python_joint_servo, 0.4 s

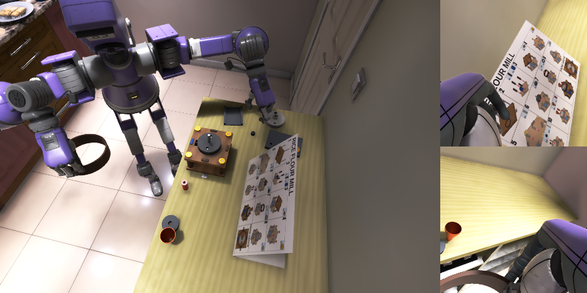R joints 142 62 -81 122 84 -93 62, 460 -212 1178, 0 0 -100, 100 -6 0, 0, tips 14 39 124, 19 54 125, 3 51 125, -12 45 121. L joints 127 76 -69 106 83 -87 35, 493 358 1162, 0 -6 -100, -100 -8 1, 30, tips 16 -15 108, 16 -77 108, 6 -44 74, -10 -40 66. Torso joints 423. Base. Camera 926 3 1786, -49 25 -83, 43 90 1
right.servo_j([2.487, 1.079, -1.421, 2.121, 1.465, -1.629, 1.084])
right.gripper.move(0.000)
right.move_thumb(0.014, 0.039, 0.124)
right.move_index(0.019, 0.054, 0.125)
right.move_middle(0.003, 0.051, 0.125)
right.move_ring(-0.012, 0.045, 0.121)
left.servo_j([2.210, 1.331, -1.204, 1.849, 1.445, -1.515, 0.605])
left.gripper.move(0.030)
left.move_thumb(0.016, -0.015, 0.108)
left.move_index(0.016, -0.077, 0.108)
left.move_middle(0.006, -0.044, 0.074)
left.move_ring(-0.010, -0.040, 0.066)
torso.move(0.423)
base.move(0.000, 0.000, 0.000)

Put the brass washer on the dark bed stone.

right.servo_j([2.484, 1.079, -1.423, 2.121, 1.464, -1.628, 1.085])
right.move_thumb(0.019, 0.069, 0.109)
right.move_index(0.020, 0.035, 0.117)
right.move_middle(0.005, 0.045, 0.123)
right.move_ring(-0.011, 0.043, 0.120)
left.servo_j([2.199, 1.359, -1.223, 1.519, 1.497, -1.433, 0.289])
left.gripper.move(0.020)
left.move_thumb(0.017, -0.024, 0.105)
left.move_index(0.017, -0.070, 0.105)
left.move_middle(0.006, -0.044, 0.071)
left.move_ring(-0.010, -0.040, 0.064)
torso.move(0.424)
